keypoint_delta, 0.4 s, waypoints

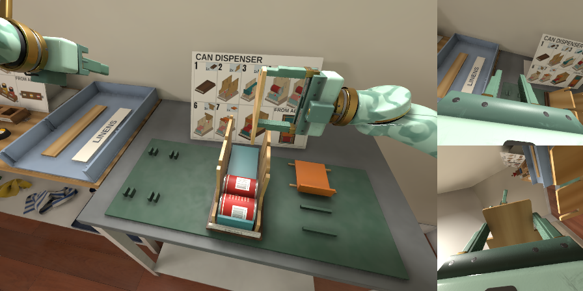R 84 203 314, -99 -1 16, -4 98 -19, 91. L -270 183 402, 15 59 80, 98 0 -18, 36. Base. Camera 507, 0 73 69, 100 0 0

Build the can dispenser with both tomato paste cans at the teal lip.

R500529496508533544493468456 L583482497494539465494539465 B500500500
